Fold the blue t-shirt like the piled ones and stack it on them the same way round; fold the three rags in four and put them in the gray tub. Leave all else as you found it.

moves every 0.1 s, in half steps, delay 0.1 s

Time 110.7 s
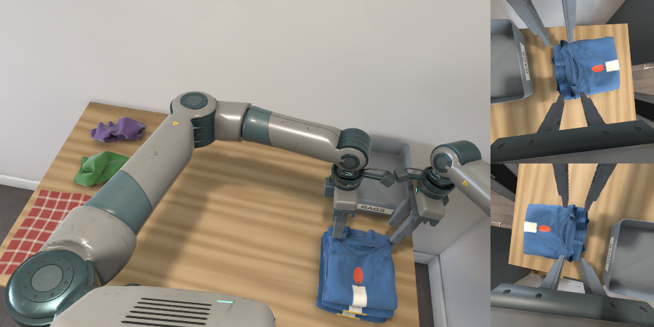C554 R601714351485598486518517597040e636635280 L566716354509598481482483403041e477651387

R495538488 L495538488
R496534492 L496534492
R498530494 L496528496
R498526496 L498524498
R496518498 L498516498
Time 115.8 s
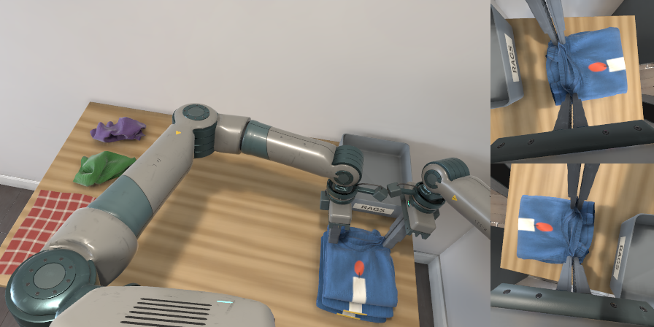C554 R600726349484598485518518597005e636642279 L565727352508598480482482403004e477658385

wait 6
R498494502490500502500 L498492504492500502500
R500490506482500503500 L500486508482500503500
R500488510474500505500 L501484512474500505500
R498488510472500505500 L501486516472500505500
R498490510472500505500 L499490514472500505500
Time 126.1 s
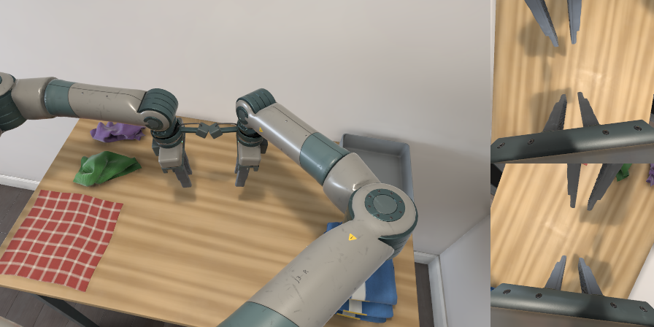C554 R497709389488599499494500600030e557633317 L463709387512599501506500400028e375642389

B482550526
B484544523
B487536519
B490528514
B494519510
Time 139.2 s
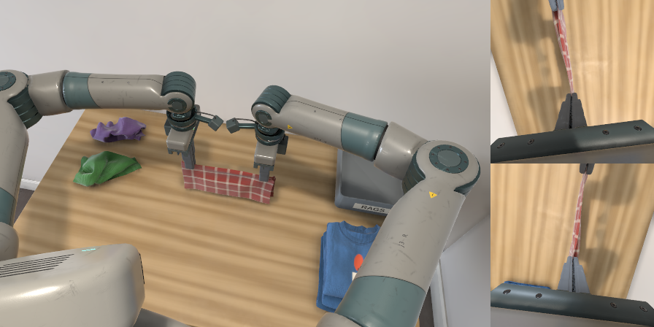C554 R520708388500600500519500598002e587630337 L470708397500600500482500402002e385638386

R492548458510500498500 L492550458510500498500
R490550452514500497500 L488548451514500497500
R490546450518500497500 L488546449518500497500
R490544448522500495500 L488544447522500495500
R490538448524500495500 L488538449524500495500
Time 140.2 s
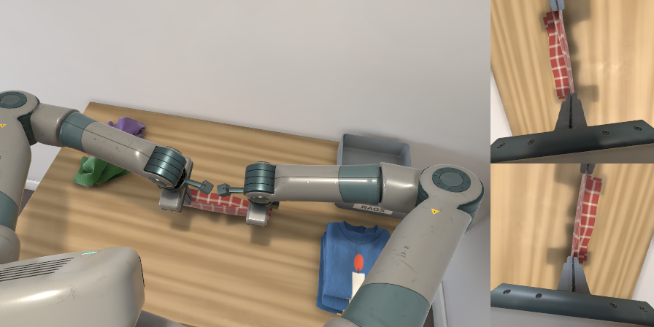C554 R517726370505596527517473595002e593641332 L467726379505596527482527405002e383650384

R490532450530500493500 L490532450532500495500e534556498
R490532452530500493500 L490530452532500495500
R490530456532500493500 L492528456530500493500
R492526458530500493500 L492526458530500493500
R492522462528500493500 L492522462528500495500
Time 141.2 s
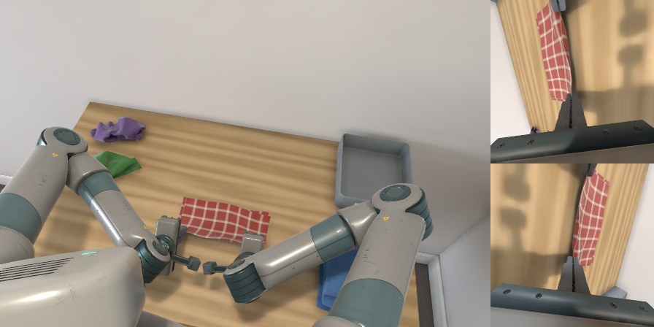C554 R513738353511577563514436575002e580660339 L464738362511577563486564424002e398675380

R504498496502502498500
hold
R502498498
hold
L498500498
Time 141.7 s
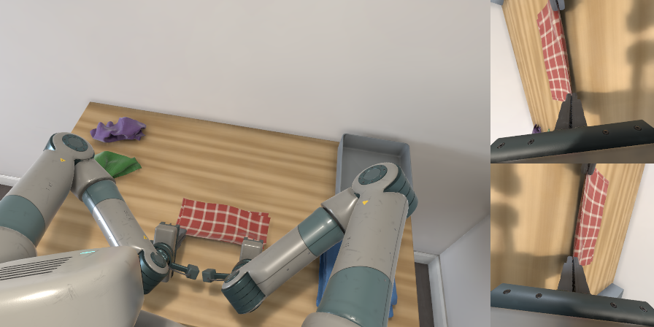C554 R513738352512574566513433573002e573655344 L464738361512574566486567427002e400678379

hold
hold
hold
hold
hold
hold
hold
hold
hold
hold
hold
hold
hold
hold
hold
L500498498
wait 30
R502498502496500500510 L500496502496500500510
R502496504492500502516 L500494504492500502516
R502490506490500502500 L500490504490500502500
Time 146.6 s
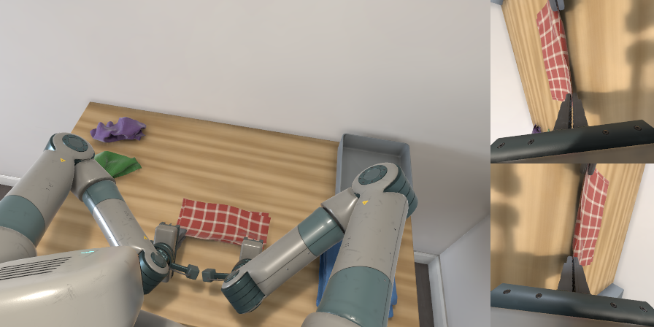C554 R513739352512575565513434573002e573654344 L464738361512574566486567427013e400678379

R500488502488500503500 L500488502488500501500
R498476496478500505500e526434495 L500478496478500505500
R499462488468500507500e530406491 L498468490468500507500
R497452482460500508500 L499454484460500508500
R495448480458498508503 L495444482458500508503
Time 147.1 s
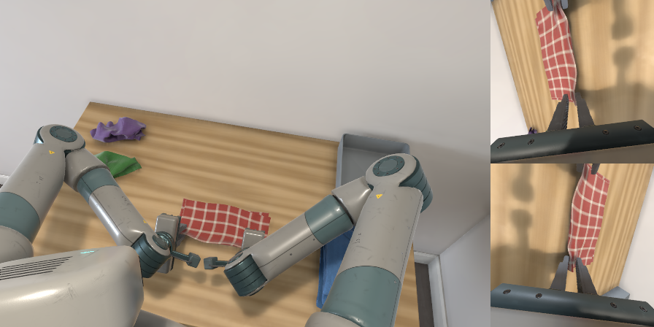C554 R514735352511583555515444581018e578644343 L464735361510583555485556419018e396671381

R491454488464486504500 L489442487462500508500
R488462497472472499505 L480442499466500506505
R483472511476462495500 L463444514470500505500
R481476521480458493504 L451446528472500505503
R475480529480456491500e476430505 L436448539474500505500
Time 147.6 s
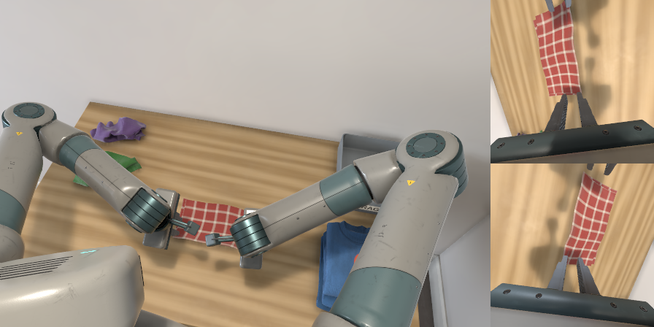C554 R512727351505594534504465594024e582624340 L461724360506595531483532407024e385656384

R472482533480456491503e466434508 L430450547474500505500
R470484535480456491500e459442512 L430452549474500505500
R470486535480456491504e461452512 L434458549476500505505
R470490533480456493500e459462514 L442462547480500503500
R473494527482456493500 L448466548486500503500
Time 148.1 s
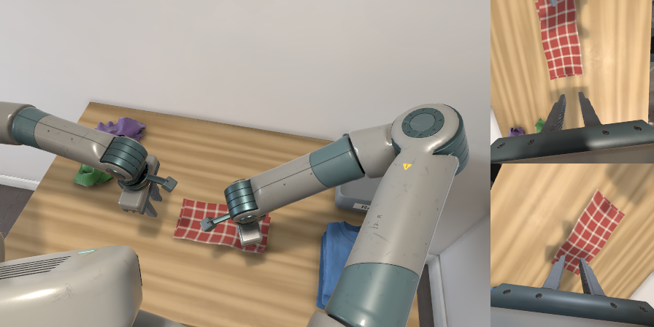C554 R506723358503598522472480594035e576611341 L447714370503599512482513403032e362643378

R477496523486456495500 L454468546
R477498519490454496504 L456470548494500502505
R479500517492454498500 L458474548494498502500
R479500515492454498500 L460476550494500502500
R481502515494456500500 L460480552494500502500
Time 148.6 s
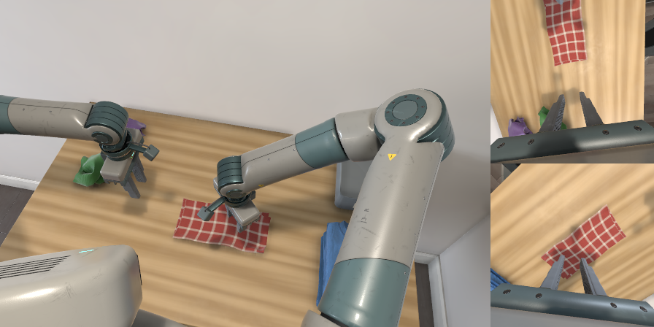C554 R501723363502599512443491581039e569607344 L436708380501600504482504402037e351638372

R481504515494456500504 L464482550494500502500
R481506513494456498500e481506511 L474488535
R481508513494456498500e475508513 L487492517498500502503
R481510511494456498500 Le502492502
R483510511494456500505 L500498498
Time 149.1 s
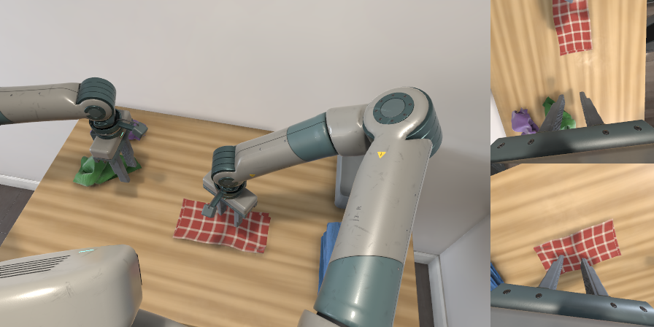C554 R497724366500600507420496559043e565608346 L429705389501600500482500402040e346636369

R484512509494456500500
R484516507494456498500
R484518505494456498500
R484518505494458498500
R488512501496470500500
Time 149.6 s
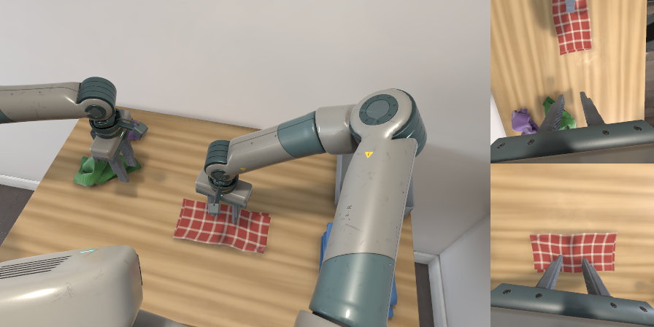C554 R493727369500600502405499531048e561612348 L429705389500600500482500402040e346635369

R494506500498484500500
hold
hold
hold
R502498498500500500500
hold
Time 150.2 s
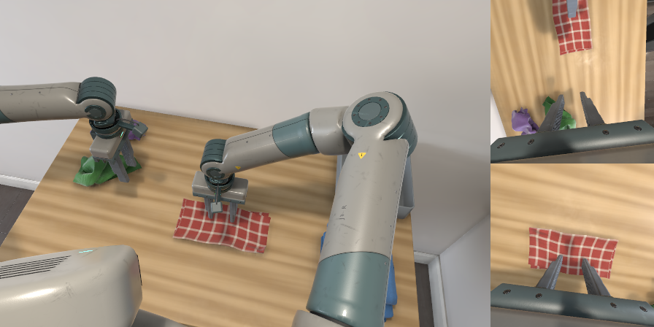C554 R491729369500600500402500518048e559614350 L429705389500600500482500402040e346635369

R504510498500500500503
R506530498
R506546498e496532508
R506552496
R506546498
R502538496
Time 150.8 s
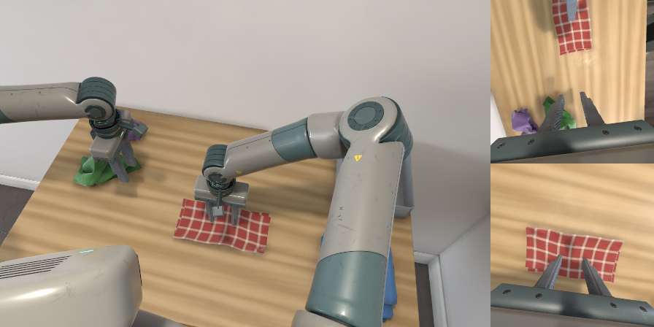C554 R492735369500600500402500518051e559618351 L429705389500600500482500402040e346635369

R502528496
R502520498
R502514498
hold
hold
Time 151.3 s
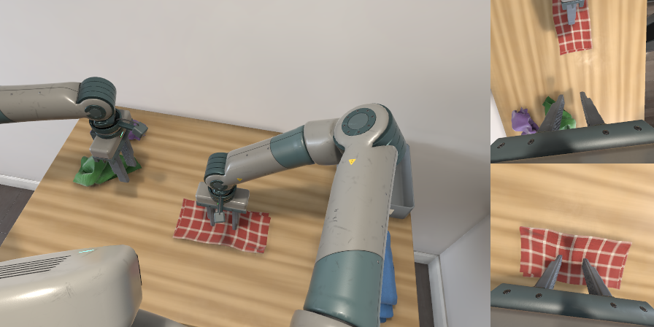C554 R492741369500600500402500518051e558623351 L429705389500600500482500402040e346635369

hold
R500504498500500500493
hold
hold
hold
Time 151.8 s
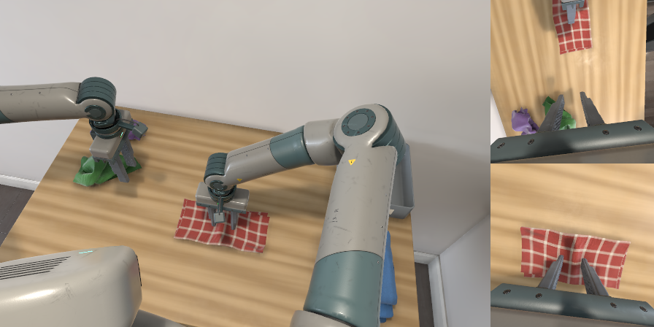C554 R492741369500600500402500518045e558623351 L429705389500600500482500402040e346635369

R502504496500500500492
hold
R502504496
hold
R502504496500500500492
hold
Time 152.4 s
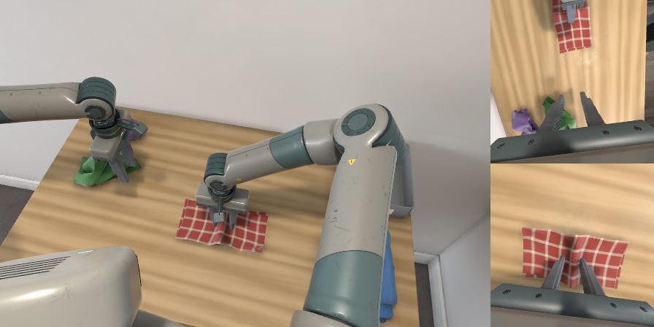C554 R492741369500600500402500518037e558623351 L429705389500600500482500402040e346635369

hold
hold
R502504496500500500492
hold
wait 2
R502504496500500500493
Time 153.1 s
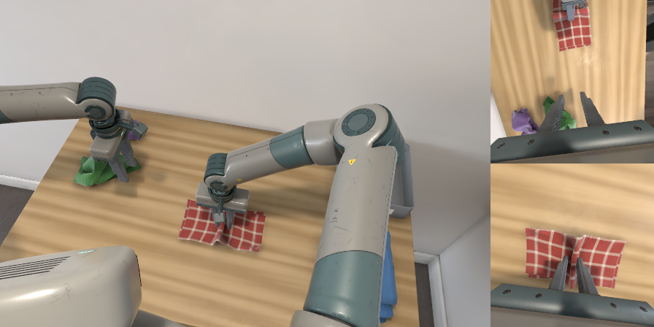C554 R492741369500600500402500518022e558623351 L429705389500600500482500402040e346635369

hold
hold
hold
R502504496500500500492
R502504496500500500493
hold
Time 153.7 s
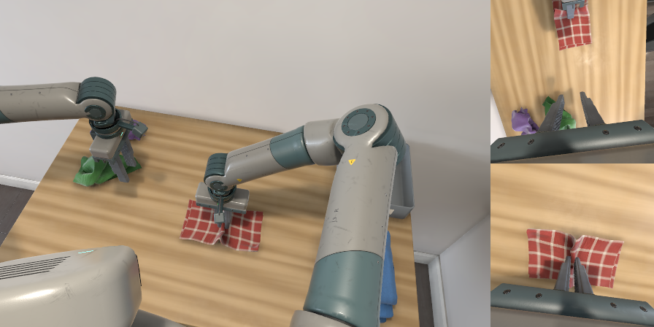C554 R492741369500600501402500518010e558623351 L429705389500600500482500402040e346635369

hold
R502504498498500500495
R502504498498500500495
hold
R502504496
hold
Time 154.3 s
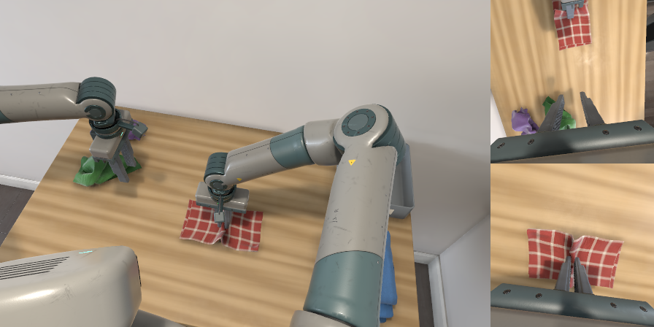C554 R492741369500600500402500518009e558623351 L429705389500600500482500402040e346635369

hold
R502488496
R502470496
R502452498
R502442498
R502434498e504452490
R502430496
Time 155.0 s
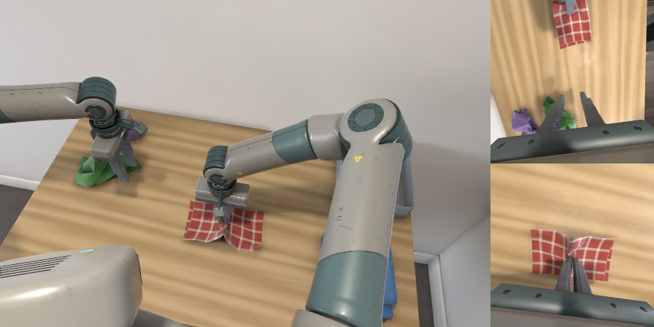C554 R492734369500600500402500518007e559619350 L429705389500600500482500402040e346635369

R502424498
R502420498
R502416498
R504418498
R504424498
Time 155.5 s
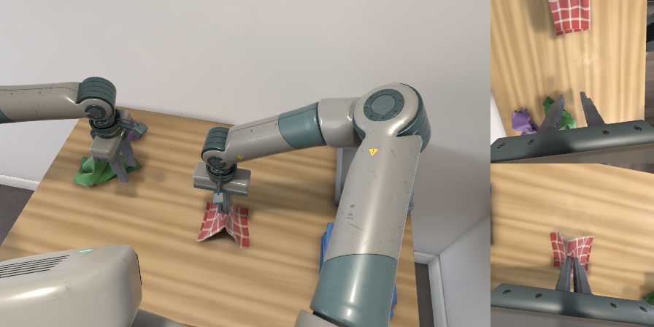C554 R493718369500600500402500518007e562608347 L429705389500600500482500402040e346635369

R506430500500502500500
R508440500502512500500e509460482
R514448503504526500500e509460480
R522452507504536500500e513462479
R530454511504540500500
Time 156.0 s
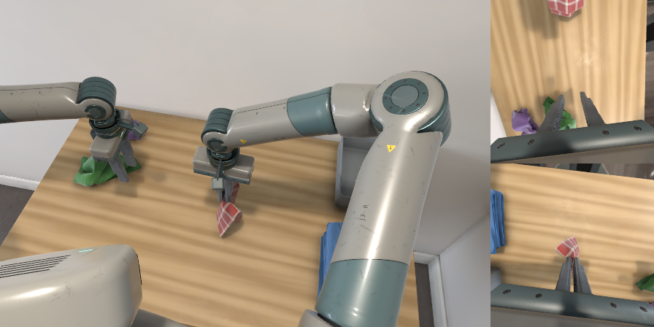C554 R494705370500600501404500526007e564598343 L429705389500600500482500402040e346635369

R539456516504540500500
R545460518506540500500
R555462523506540500500
R559466525506540500500
R567468529506540500500
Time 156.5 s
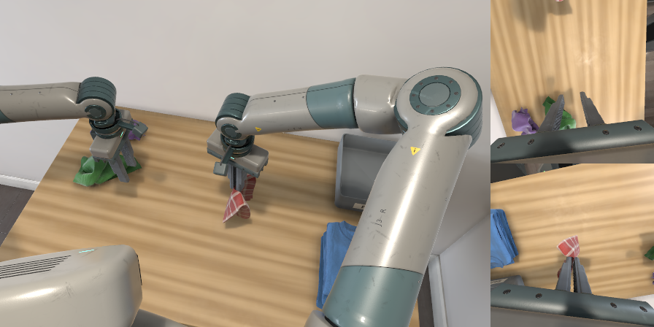C554 R503697374500600505415498553007e570592337 L429705389500600500482500402040e346635369

R571474529506538500500
R577478531506540500500e539490470
R575482531506538500500e535494474
R555488523504528500500e525496481
R530494509e512502493
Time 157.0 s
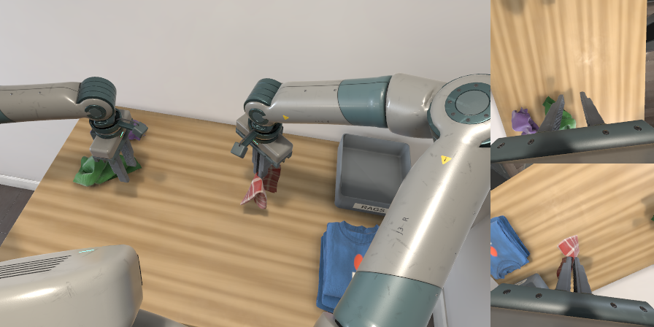C554 R517692382502600508433495574005e578589331 L429705389500600500482500402040e346635369

Re504502498
hold
hold
R502498498
hold
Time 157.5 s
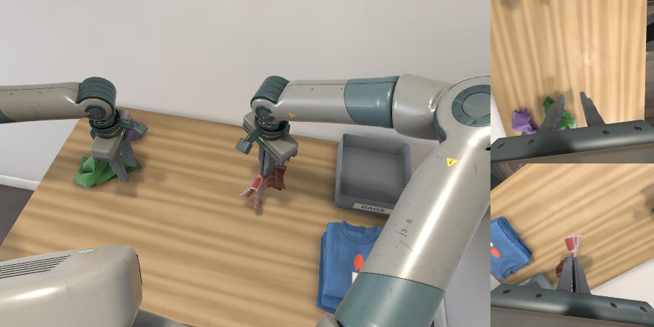C554 R519691382502600509436495577003e580589330 L429705389500600500482500402040e346635369

hold
hold
hold
hold
hold
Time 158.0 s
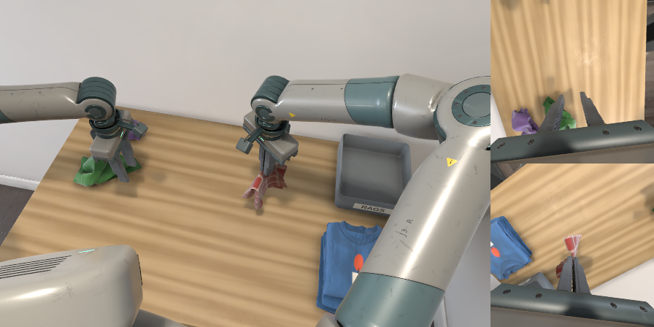C554 R519691383502600509436495577003e580589330 L429705389500600500482500402040e346635369

hold
hold
hold
hold
hold
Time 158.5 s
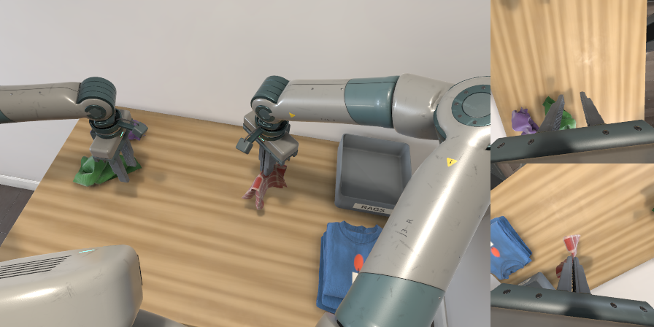C554 R519691383502600509436495577003e580589330 L429705389500600500482500402040e346635369

hold
hold
hold
hold
hold
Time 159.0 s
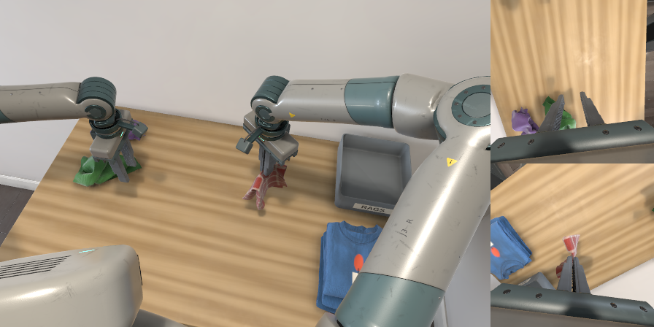C554 R519691383502600509436495577003e580589330 L429705389500600500482500402040e346635369

hold
hold
hold
hold
hold
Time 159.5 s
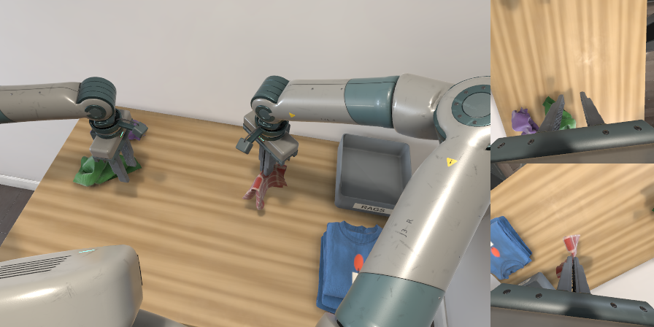C554 R519691383502600509436495577003e580589330 L429705389500600500482500402040e346635369

hold
hold
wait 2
L519494487497500484497
L535492478493500470500
L547488468492500456500
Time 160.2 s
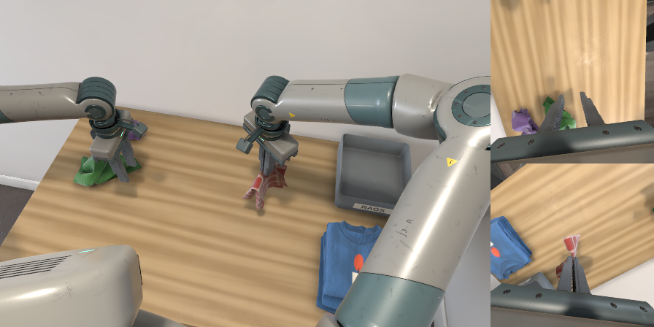C554 R519691383502600509436495577003e580589330 L430705389502600500482500402038e346635368

L552488464490500452500
L552484464490500450500
L552484466490500452497
L552484466490500452500
L552482466490500452500
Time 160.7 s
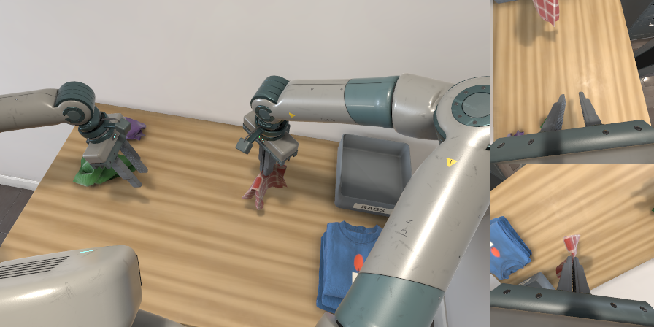C554 R519691383502600509436495577003e580589330 L440703382534594494482500402034e336640360

L552482466490498450500
L550480466490498450497
L550480464490500450500
L550478464490500450500
L550478466490500450500
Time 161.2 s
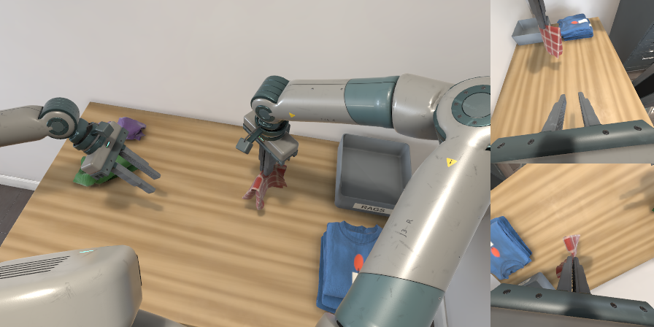C554 R519691383502600509436495577003e580589330 L450700376564576488482500402031e328646352

L545478470490500454500e483530475
L533484477493500468500
L517490489497500482500
L506496494
hold
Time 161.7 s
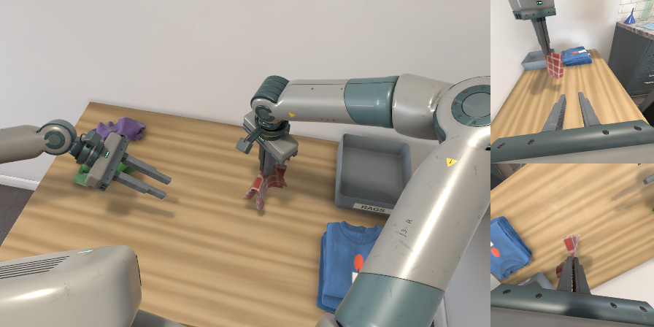C554 R519691383502600509436495577003e580589330 L458696371583554485482500402031e325651347

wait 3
L502498496
hold
hold
L502498496
hold
hold
R510500506500516502500
R521504515500532504500
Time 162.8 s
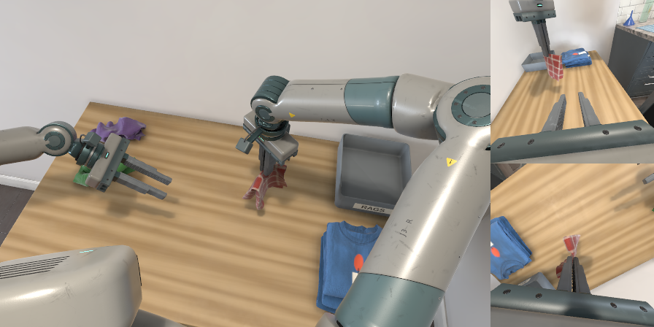C554 R519691383502600509436495577003e580589330 L459696371583553485482500402031e325652346

R529506521500544504500
R533508524500548504500
R533506524502548504500e500504502
R533506524502548504500e500502502
R533506522502548504500
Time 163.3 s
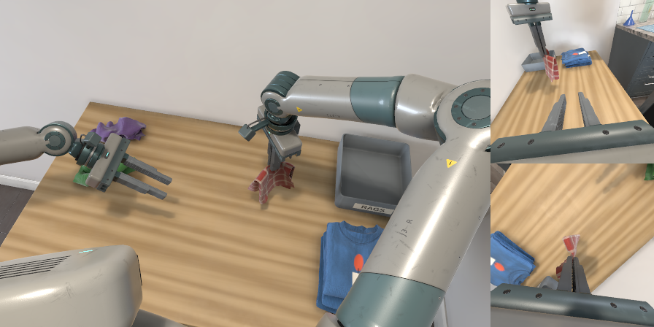C554 R525693388502600508463493593003e581590330 L459696371583553485482500402031e325652346

R533506522502548504500
R533508522500548504500
R533508522500548504500e516532505
R533508522500548504500e516534505
R533508520502550502500e514530505
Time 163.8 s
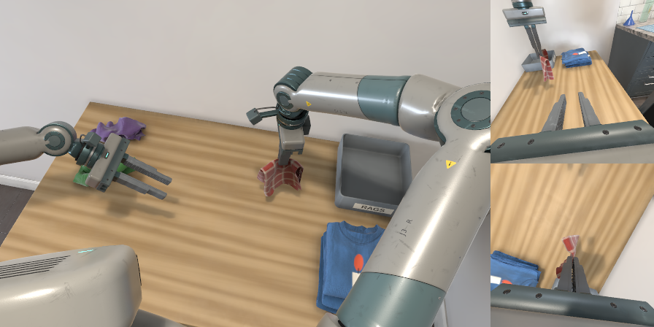C554 R531695393501600507497493600003e582592330 L458696371583553485482500402031e325652346

R533508520502550502500e506518504
R533508520502548502500e502512504
R533508520502548504500e502512504
R533510520502548504500e510524504
R533510520502548504500e516534503
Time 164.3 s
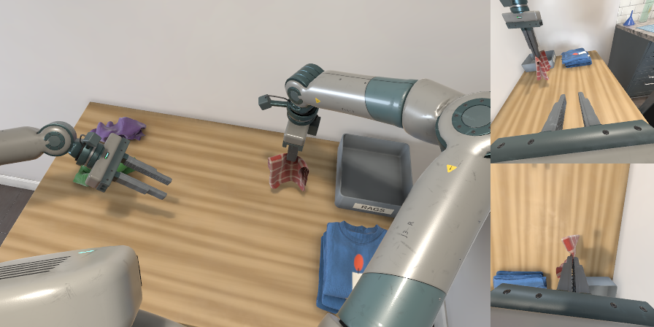C554 R538697398502600507532493594003e584595330 L458696371583553485482500402031e325652346

R535510518502550504500
R535508520502550504500
R533508522502550504500
R531508521502550504500
R531510521504550504500
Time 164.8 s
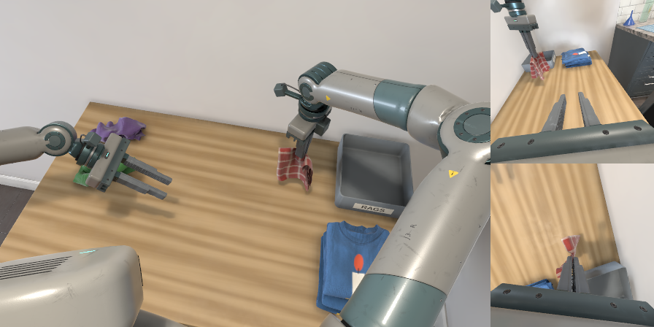C554 R545699403501600507564494577003e587600330 L459696371583553485482500402031e325652346

R533510522504550504500e508528506
R535510520504548504500e512532505
R535510520502548504500e508532506
R535510520502550504500
R533510520502550504500
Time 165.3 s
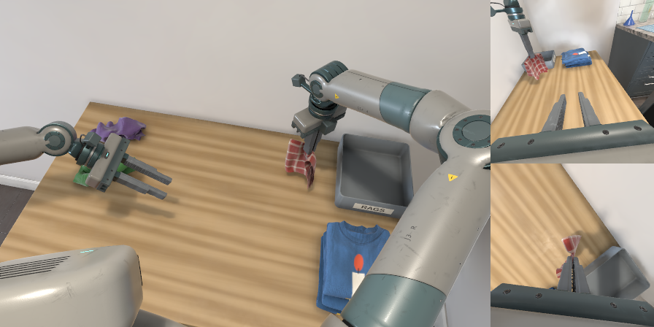C554 R551702408501600508587495549003e588604331 L459696371583553485482500402031e325652346

R533512518504550502500
R535512516504550502500
R538512512504550504500
R538512510504550504500e512528501
R536512508502546504500e512532501
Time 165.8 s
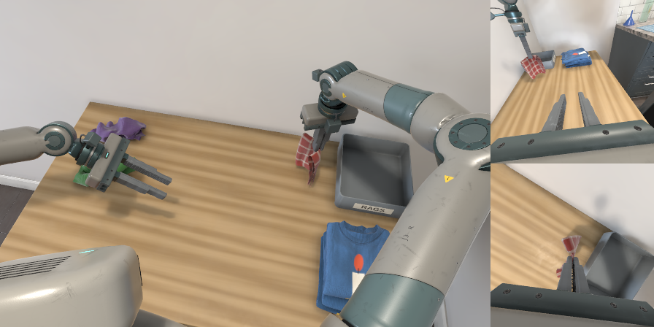C554 R558705412501600510599497515003e589607331 L459696371583553485482500402031e325652346

R526510503502534502500
R514504501
hold
hold
hold
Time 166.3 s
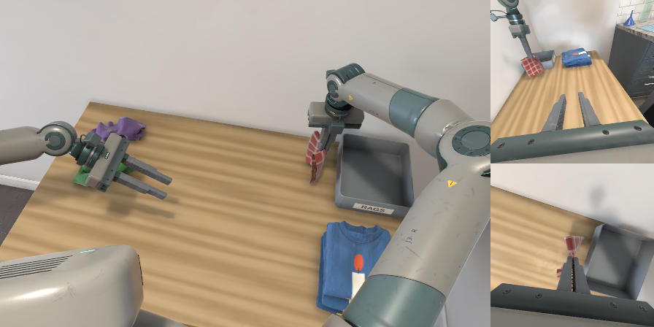C554 R562706413502599510600499496003e591610331 L459696371583553485482500402031e325652346

hold
R514504499500516502500
R526510497502530504500
R540518496502528506500
R546522492502516508500
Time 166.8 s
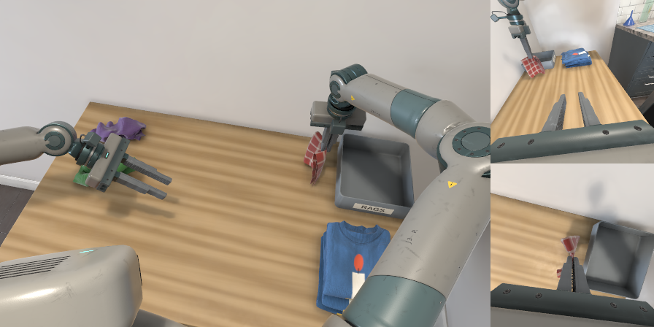C554 R565707413502599510599500487003e591611331 L458696371583553485482500402031e325652346

R551524488502506510500
R555526486503502512500
R557526485503500512500
R557526485503500512500
R553524484503498514500
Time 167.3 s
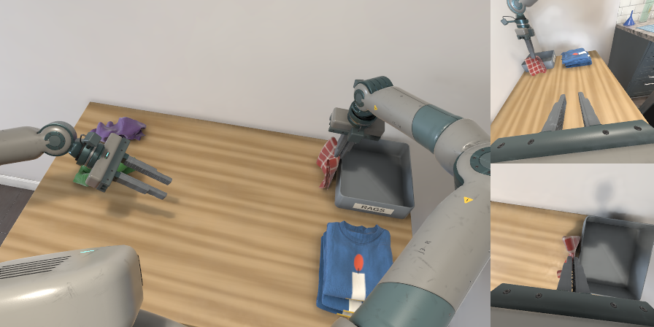C554 R576713411495599511598507482003e598616326 L459696371583553485482500402031e325652346

R553522486503500514500
R549522486503498516500
R547522488503500514500
R547524488503500516500
R544522490505500514500
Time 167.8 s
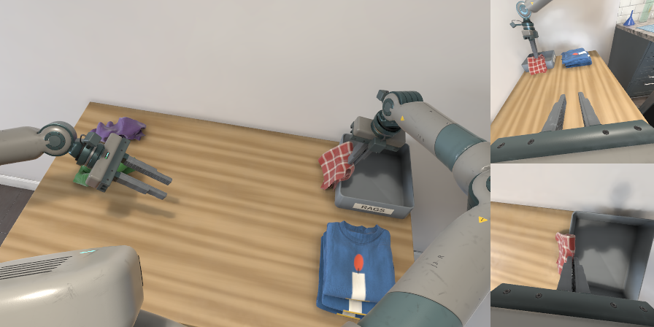C554 R586718409484598513597518483003e605624320 L459696371583553485482500402031e325652346

R547526488503500514500
R543526488503498514500
R545530488503500514500
R542530490503500514500
R541532490503500514500
